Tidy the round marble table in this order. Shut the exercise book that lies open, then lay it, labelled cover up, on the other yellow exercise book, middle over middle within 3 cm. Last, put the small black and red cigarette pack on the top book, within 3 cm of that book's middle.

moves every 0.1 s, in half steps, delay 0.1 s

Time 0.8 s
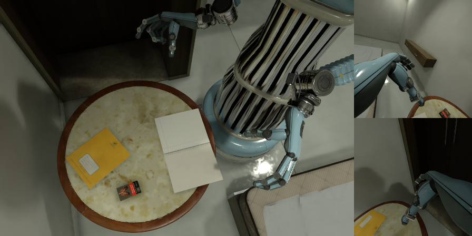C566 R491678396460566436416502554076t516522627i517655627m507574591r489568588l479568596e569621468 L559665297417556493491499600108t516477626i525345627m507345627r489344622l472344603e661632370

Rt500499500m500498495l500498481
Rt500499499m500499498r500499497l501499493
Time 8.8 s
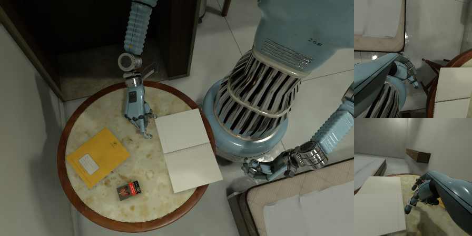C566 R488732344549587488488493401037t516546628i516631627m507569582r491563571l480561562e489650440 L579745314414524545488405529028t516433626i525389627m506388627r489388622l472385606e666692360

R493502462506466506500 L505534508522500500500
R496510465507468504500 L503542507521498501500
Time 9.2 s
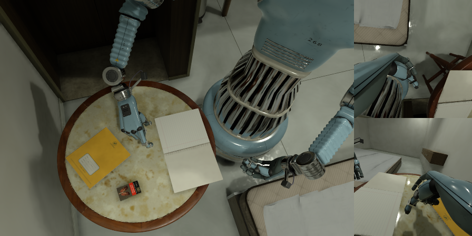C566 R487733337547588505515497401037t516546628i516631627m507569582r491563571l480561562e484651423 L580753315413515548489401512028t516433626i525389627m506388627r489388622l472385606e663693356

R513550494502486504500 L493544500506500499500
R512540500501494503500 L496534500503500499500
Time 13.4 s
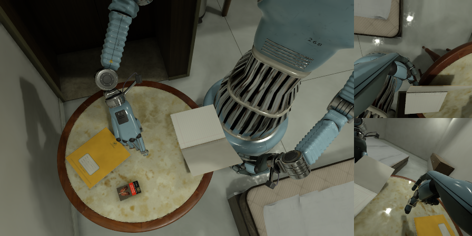C566 R480718325523597507530499405037t516547628i516631628m507569582r491563571l480561562e478639416 L564742318413513547489401506028t516433626i525389627m506388627r489388622l472385606e654695353

R428448452493500522500 L487454551
R428446452492498521500 L483464556
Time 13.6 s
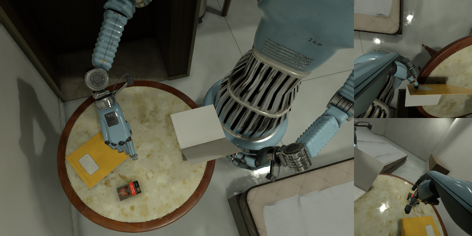C566 R472712320516599504531499405037t516547628i516631628m507569582r491563571l480561562e477636413 L563736322413513547489401506028t516433626i525389627m506388627r489388622l472385606e654696355

R432448454493498519500 L483472560
R442458461494500517500 L481480564e514498516
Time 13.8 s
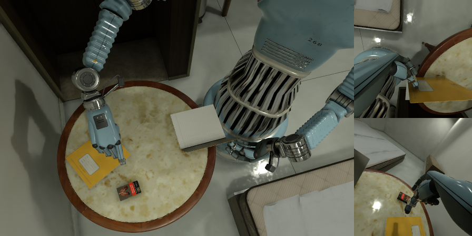C566 R463707314508600501532499405037t516547628i516631628m507569582r491563571l480561562e477635408 L561732329413513547489401506028t516433626i525389627m506388627r489388622l472385606e654696359

R457468470496500514500 L485492564e521496511
R476482485 L501502558e523494527
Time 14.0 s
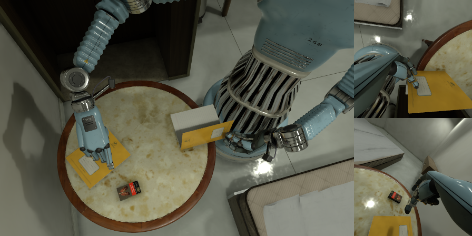C566 R456702309502600499532499405037t516547628i516631628m507569582r491563571l480561562e477634404 L559730336413513547489401506028t516433626i525389627m506388627r489388622l472385606e655696361

R493494496 L519512548502500504500t500497501i500503500m500503500r500503500l500503500
R500500500499500502500 L537530528t500498500i500501500m500501500
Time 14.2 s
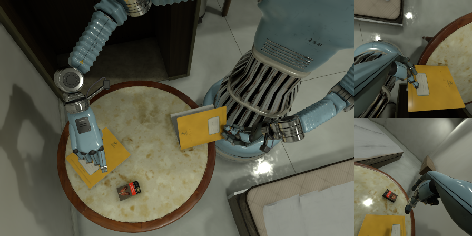C566 R453699307499600499532499405037t516547628i516631628m507569582r491563571l480561562e477633402 L559730342413513547489401506028t516433626i525389627m506388627r489388622l472385606e657695364

L544548509502502504500t500494499i500504500m500502500
L529560499502502504500t500498501i500500501m500500501r500501500
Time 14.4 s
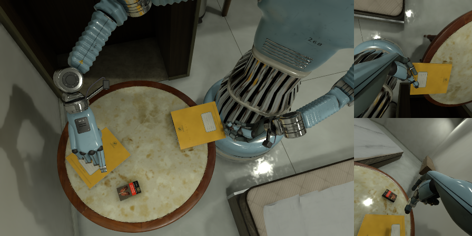C566 R453699307498600498532499405037t516547628i516631628m507569582r491563571l480561562e477633401 L562733346412511547490401505024t516431627i525391627m506390627r489390622l472387606e662694368

L510564495502500504500t500496500i500502500m500501500
L503556492t500503502i500499500m500501500
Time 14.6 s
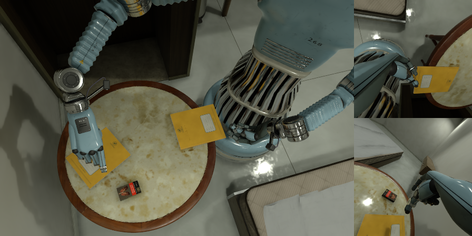C566 R453699307498600498532499405037t516547628i516631628m507569582r491563571l480561562e477633402 L566739346413509548492400504021t516428627i525392627m506390627r489390622l472388606e665693370

L500544493502500501500t500502501
L499524497
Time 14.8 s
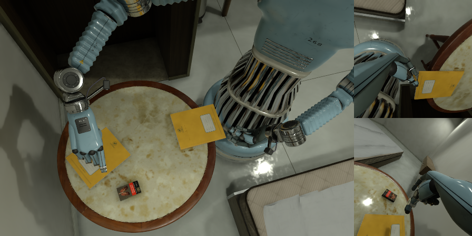C566 R453700307498600498532499405037t516547628i516631628m507569582r491563571l480561562e477633402 L566746345413507548494400504020t516428627i525392627m506391627r489391622l472388606e664693369

hold
hold
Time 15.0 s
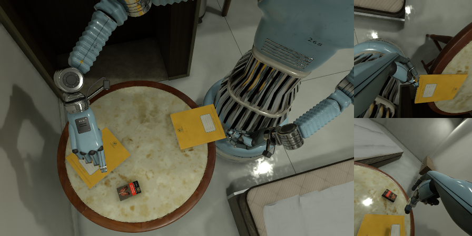C566 R453700307498600498532499405037t516547628i516631628m507569582r491563571l480561562e477633402 L566749345413506548494400503022t516429628i525391627m506391627r489391622l472388606e664693369

hold
hold
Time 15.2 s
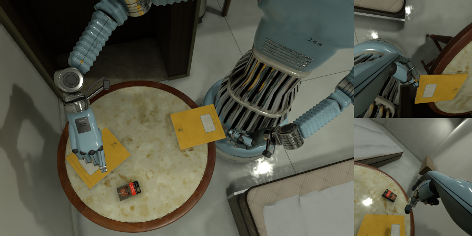C566 R453699307498600498532499405037t516547628i516631628m507569582r491563571l480561562e477633402 L566749345413507548494400503022t516430628i525391627m506391627r489391622l472388606e664693369

L490500501
L481498500500498500500
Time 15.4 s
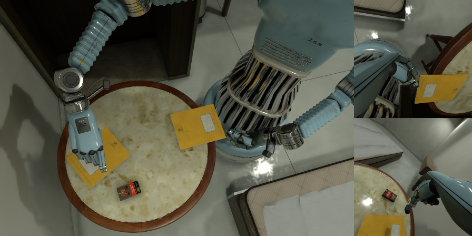C566 R453699307498600498532499405037t516547628i516631628m507569582r491563571l480561562e477633402 L566749345413507548494400503022t516430628i525391627m506391627r489391622l472388606e664693369

L472498499i500501500
L468500498498498499500
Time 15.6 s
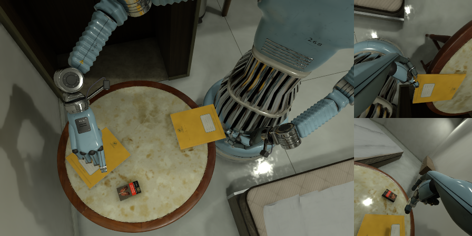C566 R453700307498600498532499405037t516547628i516631628m507569582r491563571l480561562e477633402 L563749345412507547494400503022t516430628i525391627m506391627r489391622l472388606e662694369

L469500500
L478500500
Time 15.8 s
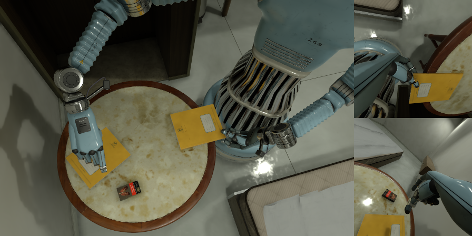C566 R453700307498600498532499405037t516547628i516631628m507569582r491563571l480561562e477633402 L559749344412508547493400504022t516430628i525392627m506391627r489391622l472388606e659695368

L487498501
hold
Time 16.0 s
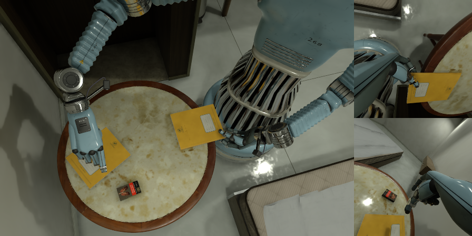C566 R453700307498600498532499405037t516547628i516631628m507569582r491563571l480561562e477633402 L557749345412507547493400504022t516430628i525392627m506391627r489391622l472388606e657695368

hold
Lt500497499i500505500m500505500r500505500l500505500
Lt500496498
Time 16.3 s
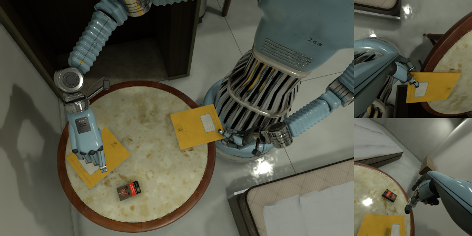C566 R453699307498600498532499405037t516547628i516631628m507569582r491563571l480561562e477633402 L557749345412508547493400504022t516430628i525392627m506391627r489391622l472388606e656695368

Li500505500m500505500r500505500l500505500
Li500505500m500505500r500505500l500505500
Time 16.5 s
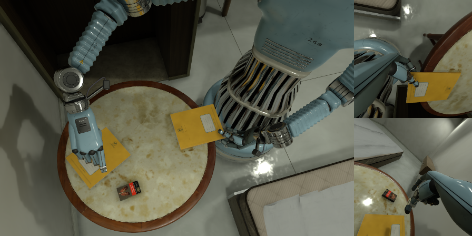C566 R453700307498600498532499405037t516547628i516631628m507569582r491563571l480561562e477633402 L557749345412508547493400504016t516428627i525396627m506395627r489394623l472392606e656695368

Li500505500m500505500r500505500l500505500
Li500501500m500505500r500505500l500505500
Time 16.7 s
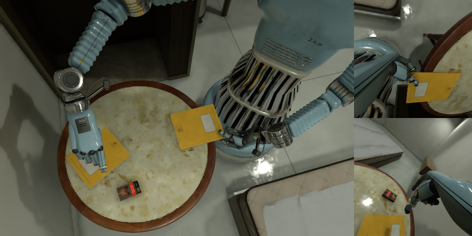C566 R453700307498600498532499405037t516547628i516631628m507569582r491563571l480561562e477633402 L557749345412508547493400504011t516425627i525398627m506398627r489397623l472395606e656695368

Lt500497500i500498500m500505500r500505500l500505500
Lt500495500i500498500m500505500r500505500l500505500
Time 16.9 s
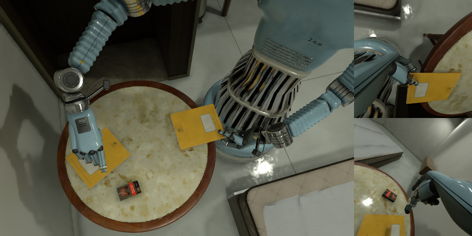C566 R453700307498600498532499405037t516547628i516631628m507569582r491563571l480561562e477633402 L557749345412508547493400504008t516425626i525401627m506401627r489400623l472398606e656695368

Lm500499500r500504500
Lt500504501i500502500m500500499l500502500
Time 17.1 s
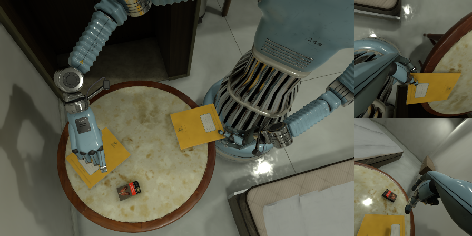C566 R453700307498600498532499405037t516547628i516631628m507569582r491563571l480561562e477633402 L557749345412508547493400504006t516423627i525399627m506403627r489404623l472401606e656695368

Lt500500499i499505499m500503499
Lt501494498i499508498m500505499r500502499
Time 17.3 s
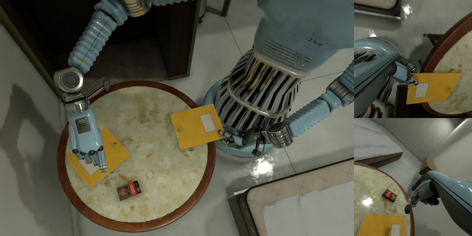C566 R453700307498600498532499405037t516547628i516631628m507569582r491563571l480561562e477633402 L557749345412508547493400504006t516423627i525399627m506402627r489405623l472403606e656695368

L500496500t501489495i499510498m500508499r500502499l500504500
L501476498502498504500t501493496i500506499
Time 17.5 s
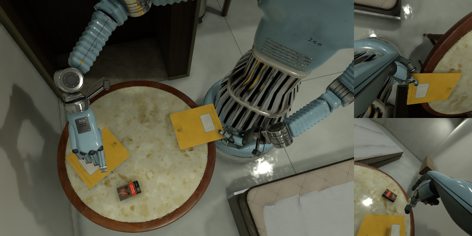C566 R453700307498600498532499405037t516547628i516631628m507569582r491563571l480561562e477633402 L557749345412508547493400504003t516423627i524403626m506404627r489406622l472403606e656695368

L501454498505498508500t501493496
L500444500504500509500t500492497
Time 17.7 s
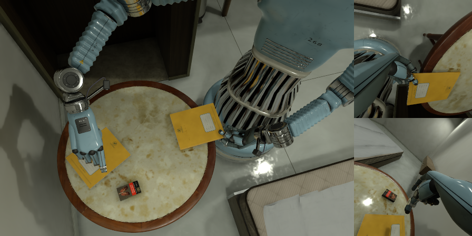C566 R453700307498600498532499405037t516547628i516631628m507569582r491563571l480561562e477634402 L557747344412506546494400503002t517423625i525405627m507406627r489407622l472406606e657695368

L499446502504502509500t500491497i498506498
L500466500t500490497i498507498r500501500
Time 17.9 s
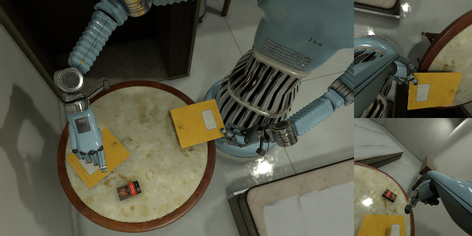C566 R453700307498600498532499405037t516547628i516631628m507569582r491563571l480561562e477633402 L557740344411503546497400502001t517423624i525405627m507406627r489407622l472407606e658695369

Lt501489497i498508498m499506498
L500498500
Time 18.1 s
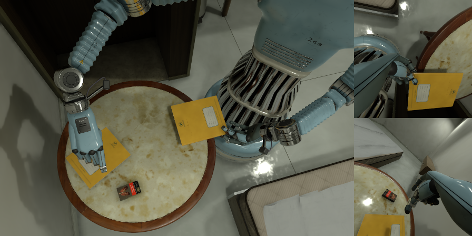C566 R453700307498600498532499405037t516547628i516631628m507569582r491563571l480561562e477633402 L557736344412501547499400501001t517423624i524405627m507406628r489407622l472407606e659695368

Lm499507497r500501500
L496498500i499509497
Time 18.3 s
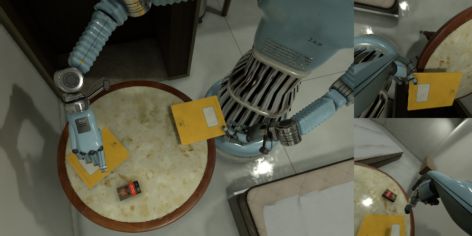C566 R453700307498600498532499405037t516547628i516631628m507569582r491563571l480561562e477634402 L557736344412501547499400501000t517422624i524404627m506406628r489408622l472407606e659695368

L478488493499500497500
L456476484497500493500e465510451
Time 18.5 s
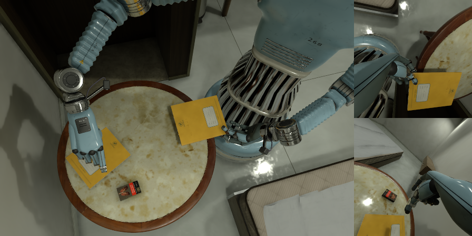C566 R453700307498600498532499405037t516547628i516631628m507569582r491563571l480561562e477634402 L557736344412501547499400501000t517422624i525404627m506406627r489409622l472407606e658695368

L435466475496502488500e447510419
L422464470495502485500e430504394
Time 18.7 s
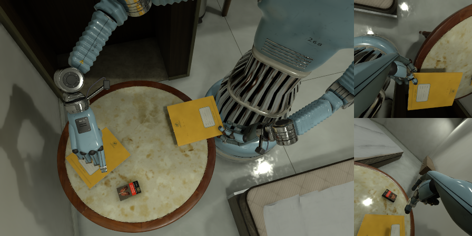C566 R453699307498600498532499405037t516547628i516631628m507569582r491563571l480561562e477634402 L552733343412504547497400502000t517422624i525405627m506406627r489409622l472407606e655696364

L412466468495502485500e419492385
L411474465494502484500e409480390
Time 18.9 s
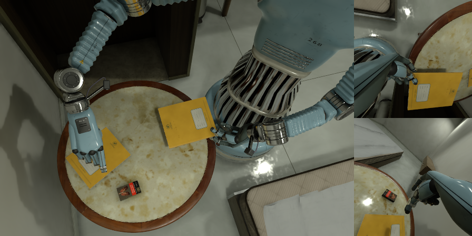C566 R453699307498600498532499405037t516547628i516631628m507569582r491563571l480561562e477633402 L543730339412510547491400504000t517422624i525405627m506406627r489409622l472407606e647696352

L411482465494502484500e400470408
L409490464494502484500e391466433
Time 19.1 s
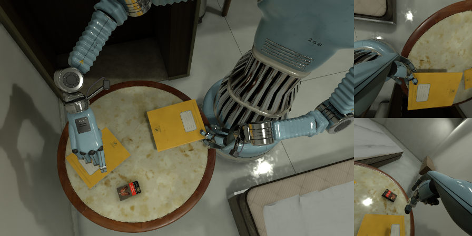C566 R453699307498600498532499405037t516547628i516631628m507569582r491563571l480561562e477633402 L533727335414517548484401506000t517422624i525405627m506406627r489409622l472407606e637694340

L408494465494500484500e384460455
L408496465494500484500
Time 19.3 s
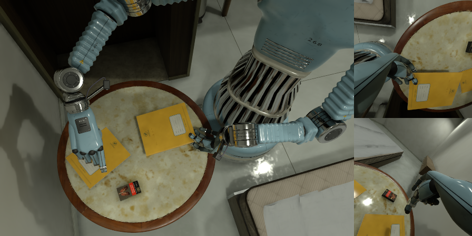C566 R453700307498600498532499405037t516547628i516631628m507569582r491563571l480561562e477633402 L523727331415523548478403508000t517422624i525405627m506406627r489409622l472407606e624690332

L408500465494502484500
L413508469494502484500e388430474
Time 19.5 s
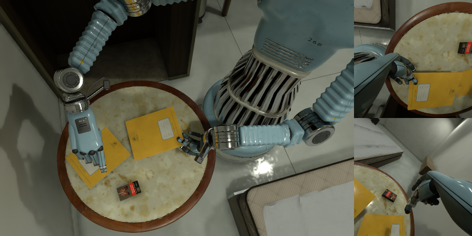C566 R453699307498600498532499405037t516547628i516631628m507569582r491563571l480561562e477633402 L513727327417530548472405510000t517422624i525405627m506406627r489409622l472407606e611685328

L440522479495500490500e421440478
L468534487496500495500e456462487
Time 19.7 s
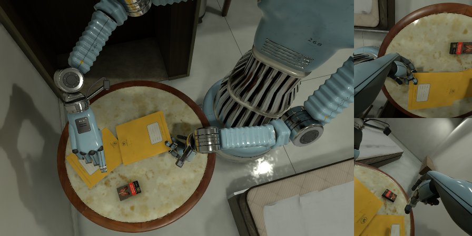C566 R453700307498600498532499405037t516547628i516631628m507569582r491563571l480561562e477633402 L503728324420536548466407513000t517422624i525405627m506406627r489409622l472407606e598677325

L488536492e480480490
L498532496e495492492
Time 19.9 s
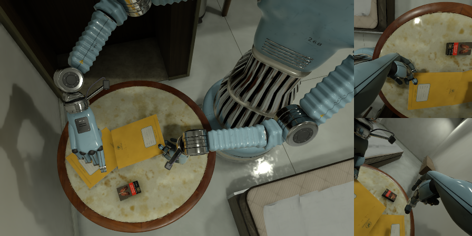C566 R453700307498600498532499405037t516547628i516631628m507569582r491563571l480561562e477633402 L499732323421539548463408514000t517422624i525405627m506406627r489409622l472407606e593672323

L503520499500498500500e500498496
hold
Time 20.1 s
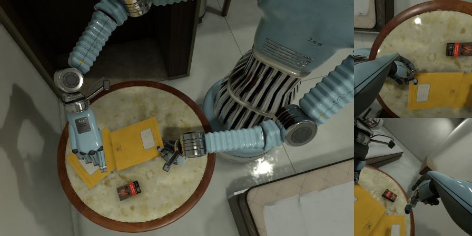C566 R453700307498600498532499405037t516547628i516631628m507569582r491563571l480561562e477633402 L498735322421539547463408514000t517422624i525405627m506406627r489409622l472407606e592671323

Lt500491497m500507496r500501500
hold
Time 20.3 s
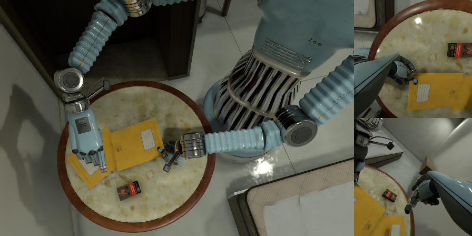C566 R453700307498600498532499405037t516547628i516631628m507569582r491563571l480561562e477634402 L498736322421539547463408514000t517422624i525405627m506406627r489409622l472407606e592671322

Lt499496501i498507498m500506498
L499498502497502501500t500498501i499502499m499502499
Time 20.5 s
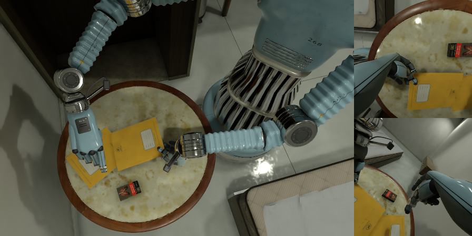C566 R453700307498600498532499405037t516547628i516631628m507569582r491563571l480561562e477634402 L498736322421539547463408514000t517423624i525405627m507407627r489409622l472407606e592671322

L499498502496502500500t500500499i500498500m500499500r500498500l500499500e497494493
L498498503496502500500t501501499i501496500m500496500r500496500l500496500e496490491
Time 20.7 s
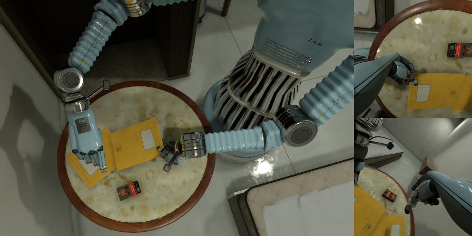C566 R453700307498600498532499405037t516547628i516631628m507569582r491563571l480561562e477633402 L498736322421540547463408515002t516424626i524406627m507407627r489409622l472407606e592671322

L499498502496502500500t500503500i501494500m500495500r500494500l500494500e495492492
L498498503497502498500t500515502i501484500m500484500r500485501l499480500e494492494
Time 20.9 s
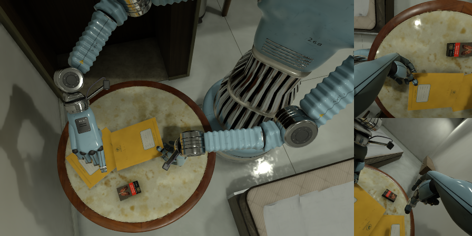C566 R453700307498600498532499405037t516547628i516631628m507569582r491563571l480561562e477633402 L498736322422541547463409517005t516425625i525403627m507405627r489407622l472405606e592670321

R503500502 L496496502497502498500i501481500m499485500r500481500l498482500e494492494
R520510510500500504500 L496496502496502500500t500508501i500483499m500488500r500485500l500485499e494492494
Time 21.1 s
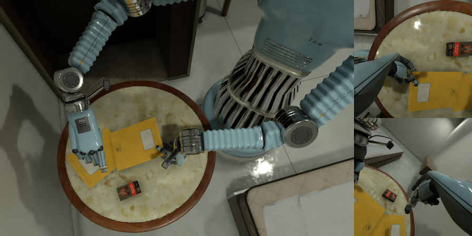C566 R453700307498600498532499405037t516547628i516631628m507569582r491563571l480561562e477634402 L498736323422542547462409518016t516430626i526396627m507398628r489401622l471397607e591669321

R540520523497502508500 L499498502494502498500t500499500i498493500l502494499e496490495
R558532535497502512500 L499498502t500499498i499502500m500498499
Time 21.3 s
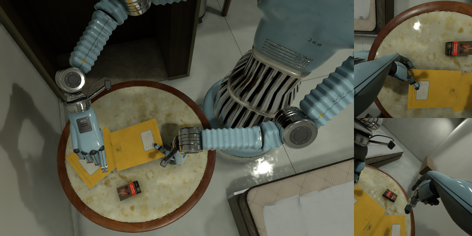C566 R455701308497600498532499405037t516547628i516631628m507569582r491563571l480561562e476633404 L497736323423543547462410520035t516437628i526383627m506388628r489388622l471385606e591668320

R570540542496502514500 L502498501496500500500t500498498i499505500m500499499r500499500
R576542544495502516500 L510498495t500499499
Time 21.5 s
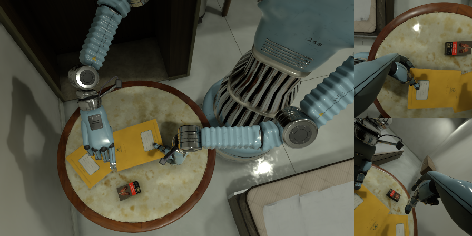C566 R460704312492600497531500405037t516547628i516631628m507569582r491563571l480561562e476631411 L497736323423544546461410522036t516437628i525382627m507386627r489386622l472383606e590667320

R573540542495502516500 L522498488i500503500
R559532530498500511500 L526498486m500500501
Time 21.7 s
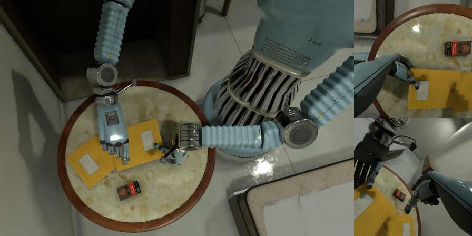C566 R468709317486599495530500405037t516547628i516631628m507569582r491563571l480561562e477629417 L498736323423545545461411523034t516435627i525385627m507386627r489386622l473383606e591668319

R541520521498500506500 L522498488500502500500
R534516517498500506500 L521498490i500501501
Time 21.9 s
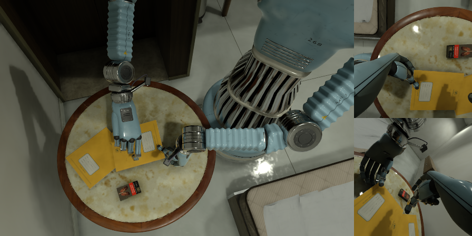C566 R475713320481598494530500405037t516547628i516631628m507569582r491563571l480561562e476626419 L501736321423545545461411523033t516435627i525386627m507385627r489386622l473383606e594669317

R537518516498500506500 L519496488m500501500
R542520520496500507500 L526486481503500502500
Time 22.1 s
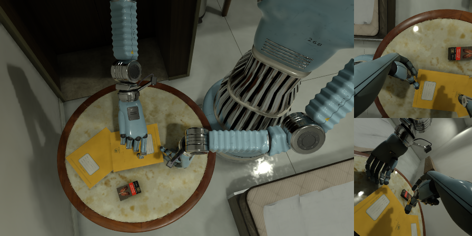C566 R479715323479597493529500404037t516547628i516631628m507569582r491563571l480561562e476622418 L503736320424545546461411524033t516435627i525386627m507386628r489386622l473383606e596670316

R557532534495502511500 L538462470506500506500
R569542544498502515500 L549452453506500509500
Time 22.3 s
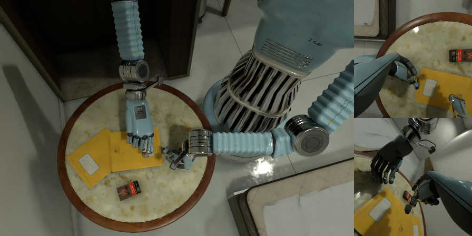C566 R483717324476597491529499404037t516547628i516631628m507569582r491563571l480561562e475619414 L505734318423544546462410523033t516435627i525387628m507386628r489386622l473383606e600670314

R573546546499502516500e498518473 L553468434504500509500
R572548543498502515500 L551490428505500508500
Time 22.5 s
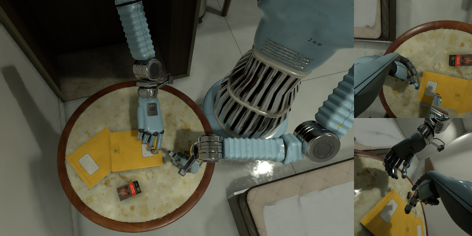C566 R490721329470595490528499404037t516547628i516631628m507569582r491563571l480561562e475619412 L511728313422541547465409521033t516435627i525387628m507386628r489386622l473383606e607671310

R564552538496502517500 L541498436504500505500
R551554532498502515500 L530500453502500504500
